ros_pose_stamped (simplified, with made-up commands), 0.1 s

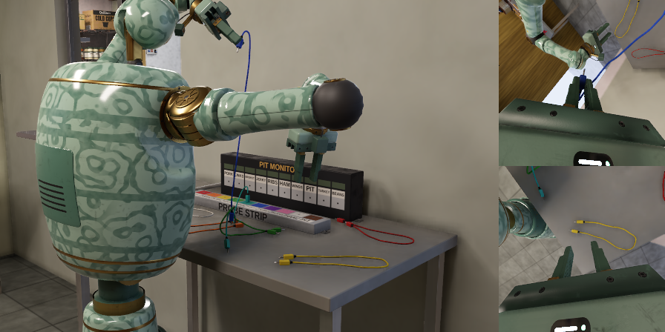R 351 -297 1046, 4 22 -97, 95 -31 -3, 34. L 304 -106 1374, 12 -81 -58, 80 43 -43, 11. Base. Camera -683 -1152 1311, 69 70 -18, 71 -70 0
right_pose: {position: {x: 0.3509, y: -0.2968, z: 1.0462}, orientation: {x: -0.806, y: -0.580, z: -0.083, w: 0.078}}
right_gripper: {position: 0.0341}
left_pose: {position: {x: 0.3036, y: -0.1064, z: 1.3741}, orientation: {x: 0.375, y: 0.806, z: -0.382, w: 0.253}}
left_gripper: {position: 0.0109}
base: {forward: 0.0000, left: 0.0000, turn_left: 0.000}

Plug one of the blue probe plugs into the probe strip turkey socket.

right_pose: {position: {x: 0.3348, y: -0.2535, z: 1.0239}, orientation: {x: -0.828, y: -0.552, z: -0.065, w: 0.067}}
left_pose: {position: {x: 0.3038, y: -0.1062, z: 1.3737}, orientation: {x: 0.375, y: 0.806, z: -0.382, w: 0.253}}
left_gripper: {position: 0.0000}
